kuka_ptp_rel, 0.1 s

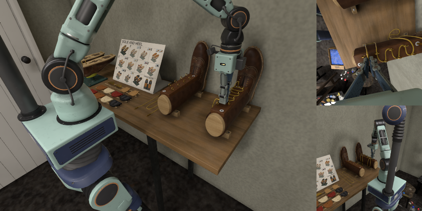R joints 27 35 -17 93 12 53 -138, 443 -335 168, 1 0 -100, 100 0 1, 6. Torso joints 438. Base. Camera -147 -558 534, 60 59 -54, 66 -75 -8

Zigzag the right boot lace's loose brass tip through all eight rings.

PTP_REL {A1 0.09, A2 0.04, A3 0.04, A4 0.14, A5 0.03, A6 -0.19, A7 -0.10}
GRIP(0.0)
